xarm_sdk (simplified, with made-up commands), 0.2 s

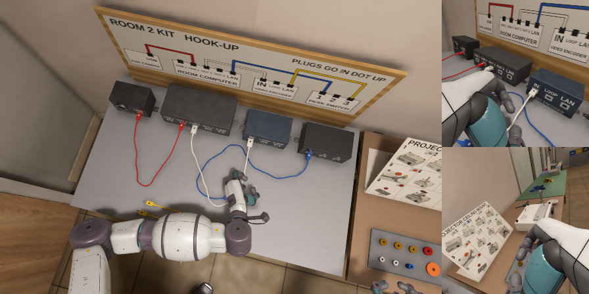R 606 -196 275, 58 43 -69, 57 -82 -3, 14, tips 24 34 133, 26 82 135, 9 54 93. L 601 286 95, 62 -13 -77, -22 -98 -1, 14, tips 24 -35 133, 26 -83 136, 9 -55 92. Base. Camera 402 260 1160, 22 18 -96, 65 -76 0
right.set_servo_cartesian([606.0, -196.3, 274.7, -177.8, -46.6, 33.4])
right.set_gripper_position(98)
right.move_thumb(24.1, 34.0, 133.2)
right.move_index(25.8, 82.1, 135.3)
right.move_middle(8.9, 54.1, 92.8)
left.set_servo_cartesian([601.1, 285.9, 94.7, -179.0, -39.5, -13.4])
left.set_gripper_position(97)
left.move_thumb(24.3, -34.6, 133.2)
left.move_index(26.0, -82.7, 135.5)
left.move_middle(8.5, -54.5, 92.5)
base.move(0.0, 0.0, 0.0)

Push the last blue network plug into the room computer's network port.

right.set_servo_cartesian([606.2, -196.1, 274.9, -177.9, -46.5, 33.3])
right.set_gripper_position(97)
right.move_thumb(24.2, 33.8, 133.2)
right.move_middle(8.9, 54.6, 92.3)
left.set_servo_cartesian([552.2, 309.9, 83.2, -179.8, -41.3, -22.1])
left.set_gripper_position(94)
left.move_thumb(24.4, -34.5, 133.2)
left.move_index(26.1, -82.7, 135.5)
left.move_middle(8.2, -54.3, 91.7)
base.move(0.2, 0.0, 0.0)
